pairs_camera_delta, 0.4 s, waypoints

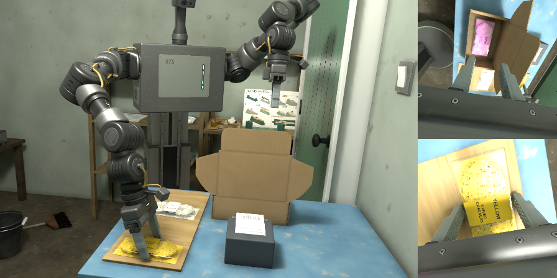R -149 271 872, 26 95 17, -19 23 -95, 81. L 211 -112 1087, -6 99 11, -11 10 -99, 40. Base. Camera 1329, 5 -97 -24

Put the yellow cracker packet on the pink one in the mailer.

R: position x=+0 y=-1 z=+0 grip=-6 | L: position x=+0 y=+0 z=+0 | base forward=+0 left=+0 turn_left=+0.0
